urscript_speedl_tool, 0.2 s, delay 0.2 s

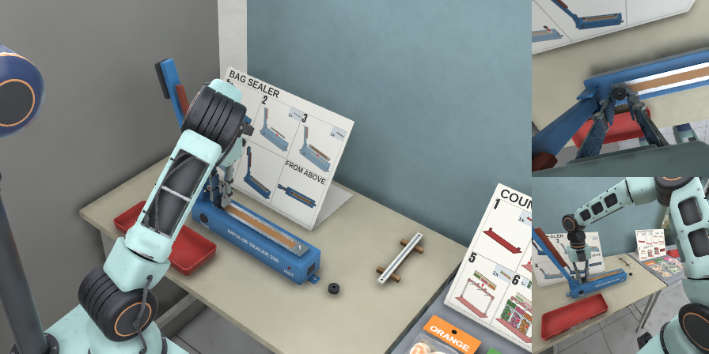R -99 1042 1239, -1 100 -3, 78 -1 -62, 24. Base. Camera 1143, 1 62 78, 100 -1 0

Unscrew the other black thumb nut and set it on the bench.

speedl(in_tool([-0.001, 0.003, -0.018, 0.00, 0.00, 0.00]), a=5)
rq_move(228)
set_base([0.000, 0.000, 0.00])
